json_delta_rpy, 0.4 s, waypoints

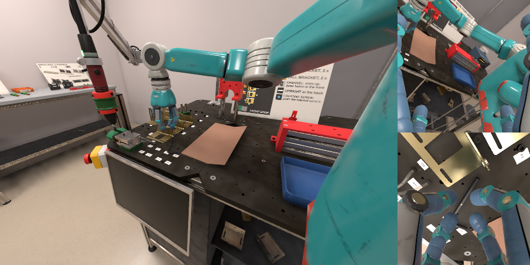R 527 -298 918, -1 -1 -100, -90 -43 1, 22, tips 0 -18 123, 18 0 123, 0 18 123, -18 0 123. L 383 177 1174, 0 -100 1, 0 1 100, 126, tips 0 73 123, 73 0 123, 0 -73 123, -73 0 123. Base. Head -46 28. Camera 140 -65 1116, 62 -64 -46, -72 -70 0

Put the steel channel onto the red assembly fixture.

{"right": {"position": {"x": -28.9, "y": 13.4, "z": 2.2}, "rotation": {"roll": 1.1, "pitch": -0.2, "yaw": -15.6}, "index": {"index_x": 0.0, "index_y": 0.0, "index_z": 0.1}, "middle": {"middle_x": 0.0, "middle_y": 0.2, "middle_z": 0.8}, "ring": {"ring_x": 0.1, "ring_y": 0.0, "ring_z": 0.0}}, "left": {"position": {"x": 0.0, "y": -0.1, "z": 0.0}}, "base": {"forward": -0.1, "left": 0.0, "turn_left": 0.0}}
